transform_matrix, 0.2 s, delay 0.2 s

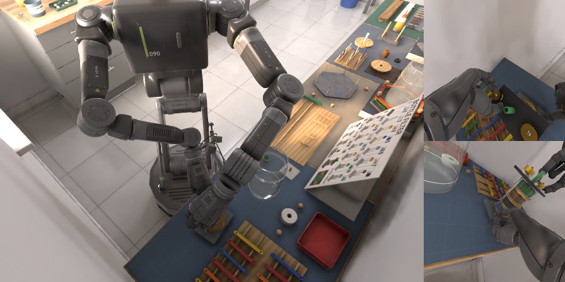R 430 97 10, 19 5 -98, 96 21 20, 0, tips 32 78 95, 29 110 121, 6 40 64, -10 37 59, -22 37 54. L 581 83 169, 0 0 -100, -48 88 0, 40, tips 15 -19 124, 24 -74 126, 7 -74 125, -10 -40 66, -21 -39 60. Base. Camera 865 92 893, -61 4 -79, 9 100 -2
right matrix: -0.214 0.957 0.195 0.430 0.977 0.208 0.051 0.097 0.008 0.201 -0.980 0.010; gripper: 0.000; thumb: 0.032 0.078 0.095; index: 0.029 0.110 0.121; middle: 0.006 0.040 0.064; ring: -0.010 0.037 0.059; little: -0.022 0.037 0.054
left matrix: -0.880 -0.475 0.001 0.581 -0.475 0.880 0.003 0.083 -0.002 0.002 -1.000 0.169; gripper: 0.040; thumb: 0.015 -0.019 0.124; index: 0.024 -0.074 0.126; middle: 0.007 -0.074 0.125; ring: -0.010 -0.040 0.066; little: -0.021 -0.039 0.060
base: 0.000 0.000 0.000

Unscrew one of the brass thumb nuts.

right matrix: -0.213 0.962 0.171 0.429 0.977 0.210 0.038 0.095 0.000 0.175 -0.985 0.005; thumb: 0.032 0.078 0.094; index: 0.029 0.106 0.123; middle: 0.005 0.040 0.065; ring: -0.010 0.038 0.059; little: -0.022 0.038 0.055
left matrix: -0.880 -0.476 0.000 0.581 -0.476 0.880 0.004 0.084 -0.002 0.003 -1.000 0.168; gripper: 0.029; thumb: 0.015 -0.027 0.124; index: 0.024 -0.066 0.126; middle: 0.007 -0.066 0.125; ring: -0.010 -0.041 0.065
